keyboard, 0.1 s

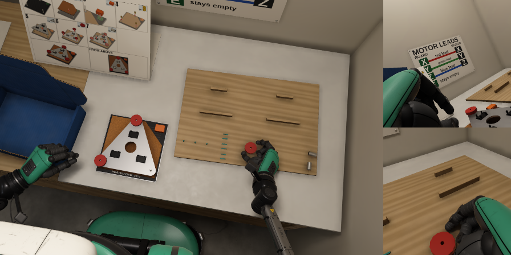R 190 1123 289, -41 72 56, 80 0 60, 29, tips 15 17 124, 15 77 125, 6 43 74, -10 40 66, -22 39 59. L -344 1013 232, 68 65 36, -41 73 -55, 0, tips 15 -36 125, 16 -57 125, 6 -44 74, -10 -40 66, -22 -39 60. Base. Camera 1146, 0 95 31, 100 0 0

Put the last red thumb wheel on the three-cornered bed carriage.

R> x3 thumb 0 3 0 index 0 -3 0
